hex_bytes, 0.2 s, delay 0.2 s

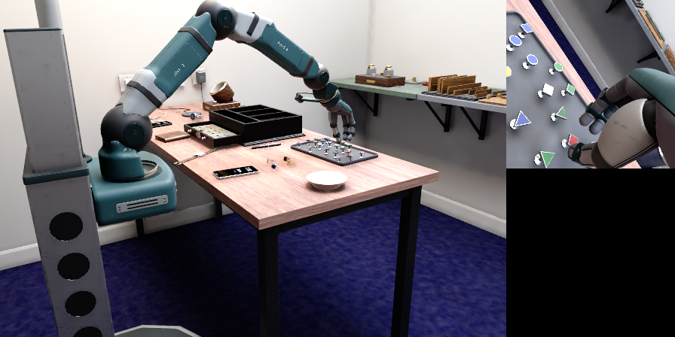R 275 350 1348, 11 99 -7, 75 -3 66, 24, tips 15 28 124, 21 66 126, 4 66 126. Base. Camera 419, -1 31 95, 100 3 0

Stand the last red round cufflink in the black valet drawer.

7BB82D8BD7FE7FC813C7C800800800800800800800800800800800800
